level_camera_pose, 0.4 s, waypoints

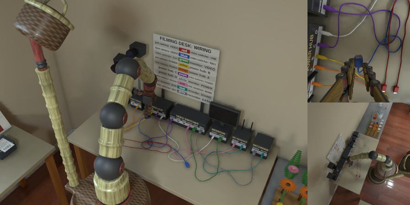R -60 1281 1469, -9 100 1, -20 -1 -98, 19. Base. Camera 2271, -1 63 78, 100 1 0
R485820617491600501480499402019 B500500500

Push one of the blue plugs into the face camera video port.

R469825636492600497534499406000
